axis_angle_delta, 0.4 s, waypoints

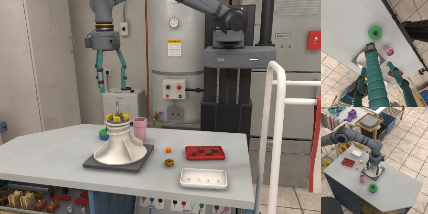R 437 -418 225, 0 0 -100, -100 1 0, 92. Camera 1385 13 436, -93 -23 -28, -24 97 -2

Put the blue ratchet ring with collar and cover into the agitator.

position: -4.2 -2.6 -7.2; rotation: 0.00 0.01 1.00 41.5; gripper: 10.2
